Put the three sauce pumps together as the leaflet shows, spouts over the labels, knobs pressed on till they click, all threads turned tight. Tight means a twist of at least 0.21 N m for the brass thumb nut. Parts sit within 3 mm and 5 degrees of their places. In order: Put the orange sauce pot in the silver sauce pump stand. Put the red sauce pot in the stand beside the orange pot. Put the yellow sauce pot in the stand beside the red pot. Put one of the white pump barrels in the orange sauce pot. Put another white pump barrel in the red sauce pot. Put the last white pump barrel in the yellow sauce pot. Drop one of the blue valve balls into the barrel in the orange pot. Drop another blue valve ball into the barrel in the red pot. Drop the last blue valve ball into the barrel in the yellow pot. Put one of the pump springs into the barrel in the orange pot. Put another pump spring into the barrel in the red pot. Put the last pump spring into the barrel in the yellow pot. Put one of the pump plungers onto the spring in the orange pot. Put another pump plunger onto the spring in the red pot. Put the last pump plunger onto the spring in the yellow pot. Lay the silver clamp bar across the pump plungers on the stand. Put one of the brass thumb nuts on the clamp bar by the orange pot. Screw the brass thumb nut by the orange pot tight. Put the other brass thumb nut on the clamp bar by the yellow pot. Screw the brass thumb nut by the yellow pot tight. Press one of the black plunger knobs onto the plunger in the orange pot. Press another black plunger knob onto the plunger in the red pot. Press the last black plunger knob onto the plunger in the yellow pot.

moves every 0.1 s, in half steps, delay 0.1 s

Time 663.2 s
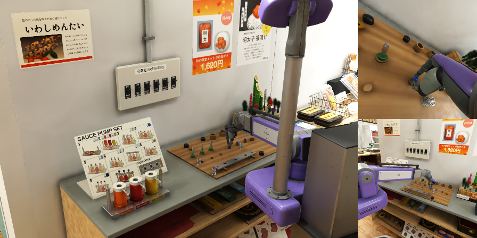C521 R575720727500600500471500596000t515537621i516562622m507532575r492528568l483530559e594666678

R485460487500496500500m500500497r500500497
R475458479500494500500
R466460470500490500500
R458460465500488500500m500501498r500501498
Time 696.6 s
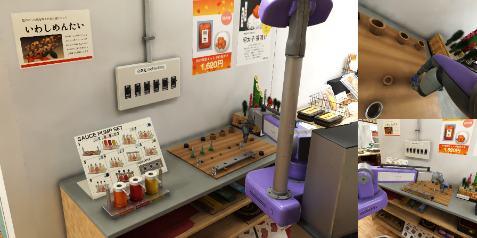C521 R603722749500600500488500599000t515536622i516561622m507532577r492529570l484530560e612668697

R498466496m500500496r500499496
R492460494
R483458485500496500500m500500497r500500497l500501499
R475460479500492500500
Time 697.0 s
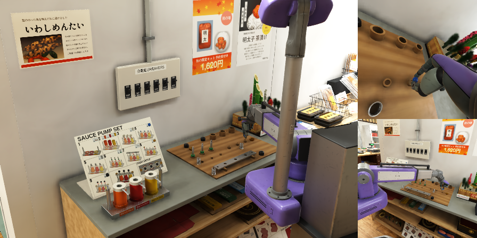C521 R602716748500600500488500599000t515535622i516561622m507532573r492528567l483530557e611664696

R468460472500490500500m500501498r500501497
R462462468500490502500
R456464463500490502500
R452466461500488500500
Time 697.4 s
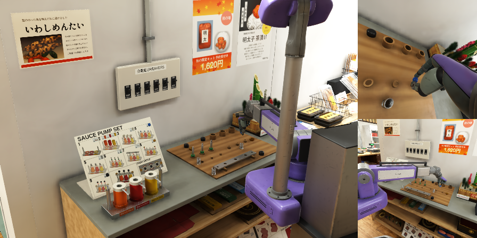C521 R595709743500600500482500598000t515535622i516561622m507533571r492529565l483531556e608657692

R448468457500486500500
R445468455500486500500
R441468450500484502500
R439470448500484500500
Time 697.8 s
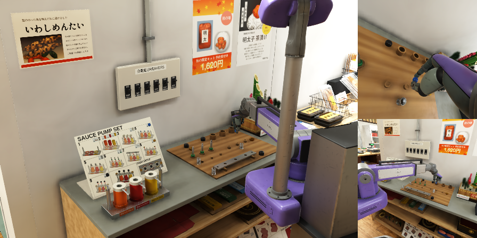C521 R586703735501600500474500597000t515535622i516561622m507533570r492529564l483531556e601652685

R439470448500484500500
R437472448498484502500
R437476448498482502500
R435478448498482502500
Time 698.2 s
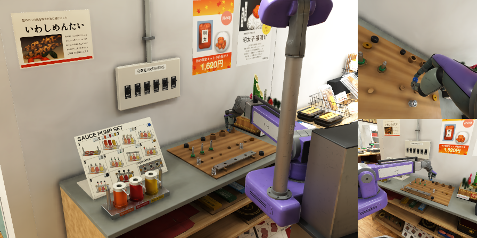C521 R572697724500600500463500593000t515535622i516561622m507533570r492529564l483531556e594648676

R435478448500482500500
R435480448500484500500
R437482448500484502500
R435484448500482502500
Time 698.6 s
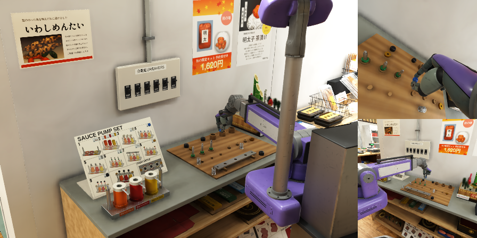C521 R558693714501600500452500588000t515535622i516561622m507533570r492529564l483531556e585644669

R437484448498482502500
R435486446498482500500
R437486446500484500500
R437486446500484502500
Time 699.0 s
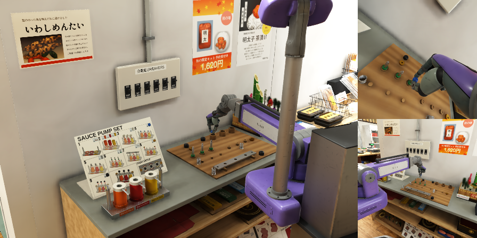C521 R547691705501600500443500582000t515535622i516561622m507533570r492529564l483531556e577642662

R437486444500484502500
R439486444498482502500
R439484444498482502500
R439484442498484502500
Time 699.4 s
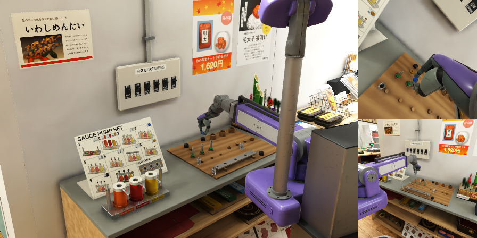C521 R533688693501600500433500574000t515535622i516561622m507533570r492529564l483531556e569640654

R439486442500484500500
R441484440500484500500
R441482440500484502500
R444482439498484502500
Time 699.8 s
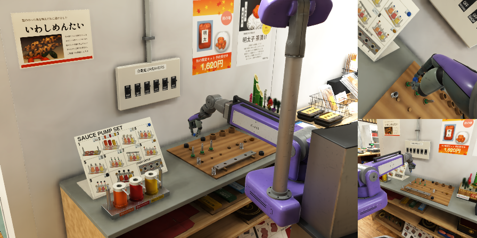C521 R520685681501600500425500566000t515535622i516561622m507533570r492529564l483531556e561638647

R446482439498484502500
R448482437500484500500
R450482435500486500500
R450482435500486502500
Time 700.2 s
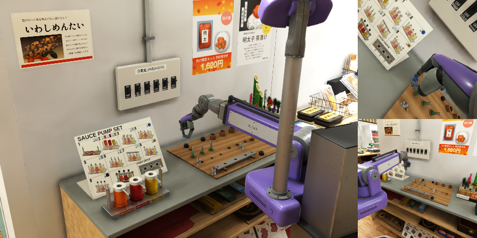C521 R509682669501600501419501558000t515535622i516561622m507533570r492529564l483531556e553635640

R454482435498486502500
R454482431498486502500
R456484429498486500500
R456488427500486500500
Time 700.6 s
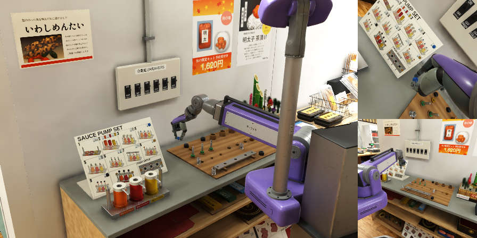C521 R501679657501600500414500551000t515535622i516561622m507533570r492529564l483531556e546633631

R456490427500486502500
R456492427500488502500
R458496429498488502500
R458500427498488500500
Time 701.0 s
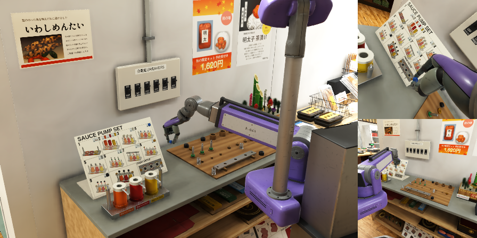C521 R490677641501600501410500543000t515535622i516561622m507533570r492529564l483531556e539631621

R458504427498486500500
R458506427500486500500
R456510427500486502500
R456514427498488502500
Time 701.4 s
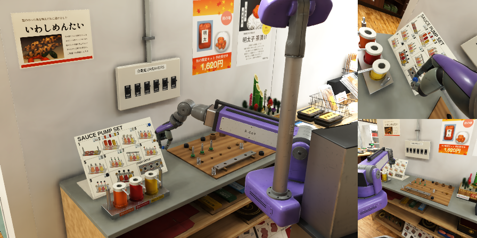C521 R482678627501600501406501534000t515535622i516561622m507533570r492529564l483531556e533632612

R458520429498488502500
R460524434498488500500
R465528440500488500500
R471534448500490500500
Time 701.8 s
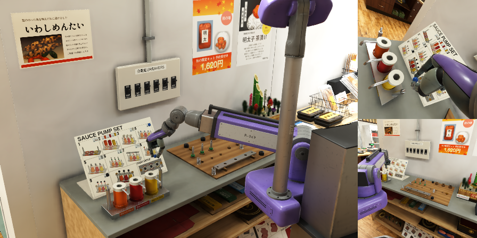C521 R473683613501600500404501527000t515535622i516561622m507533570r492529564l483531556e525635603

R480538463500492502500
R485538475
R495540490
R498538496
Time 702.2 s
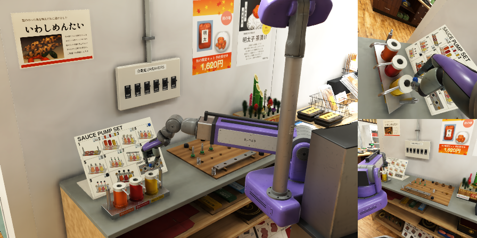C521 R469690607501600501402500522000t515535622i516561622m507533570r492529564l483531556e521641598

R502532500
R502524500
hold
R502504500
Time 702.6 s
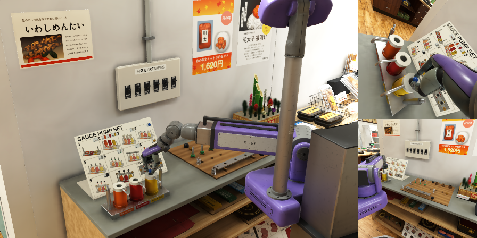C521 R469697606500600501402500522000t515535622i516561622m507533570r492529564l483531556e521646597

hold
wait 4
R504498502
hold
hold
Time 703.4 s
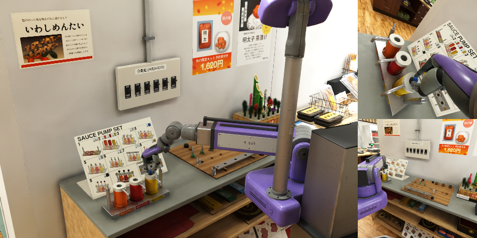C521 R469697606500600501402500522000t515535622i516561622m507533570r492529564l483531556e521647597

R502498502
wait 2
Rt501508497i501492498
R502500500t501500500i500499500r500500499
R502498500t500499500i500501500r500500499
R502496500r499500500
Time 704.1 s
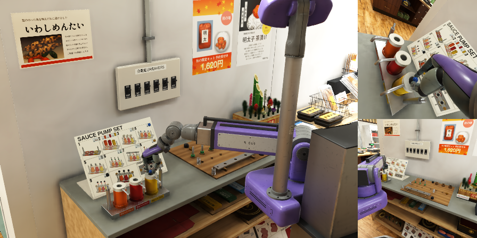C521 R469697606500600501402500522000t515535622i516562622m507533570r492529564l483531556e521647598

R502492500t500499500i500501500r499500500
R502488500r500500499
R502480500t500496500i500504500r500500499
R502476500
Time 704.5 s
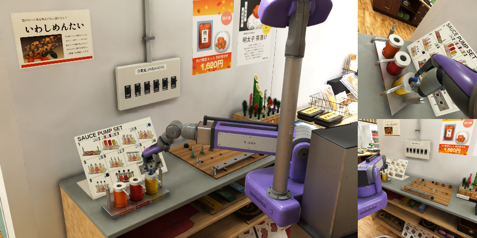C521 R469696606500600501402500522000t515533622i516563622m507533571r492529565l483531556e521646598

R502482500t500496500i500504500m500500503r500500503l500500502
Rt500495500i499504501m500501507r500501506l500500507
Rm499502511l500500510
Rm500501506l500500506
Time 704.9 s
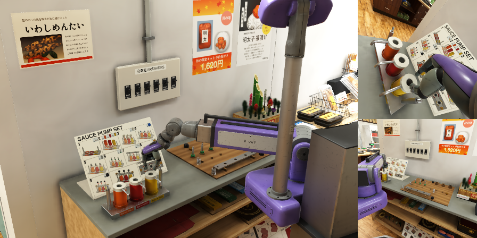C521 R469693606500600501402500522008t515528622i515569623m507533575r492529569l483531560e521644597

Rm500500507r500501503l500500505
Rm500500504r500501502l500500504
Rt500495501i501506500m499503506
Rt500484502i500517499m498516524r500500501
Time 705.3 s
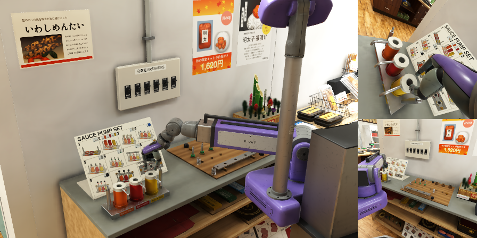C521 R469693606500600501402500522011t515526622i515570623m507534583r492530574l482531566e521644597

Rt500472501i506527498m497543538r499500502l500501502
Rt500472500i506526497m498563534r499501503l500501502
Rt500478498i506519496m501555517l500501502
Ri504509497m502531502l500501502
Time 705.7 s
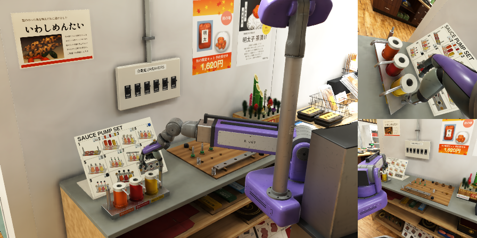C521 R469693606500600501402500522066t515502624i519594622m504571620r491531576l482531568e521644597

Ri503504499m502513499r500500501l500501502
hold
R500492500
R496476494500506500500
